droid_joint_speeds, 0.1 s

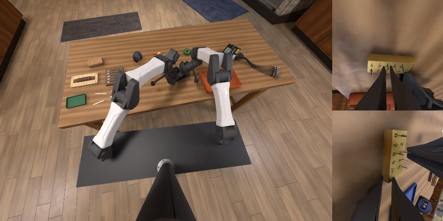R joints 2 66 53 60 39 3, 515 -148 16, -3 78 -63, 3 63 78, 15. L joints 42 62 46 47 75 -28, 469 -106 34, 14 -48 -87, 96 27 0, 8. Camera 10 -7 681, 38 -4 -93, -12 -99 0

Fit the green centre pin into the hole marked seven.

[0.00, 0.00, 0.00, 0.00, 0.00, 0.00, 0.81, 0.00, 0.00, 0.00, 0.00, 0.00, 0.00, 0.89]
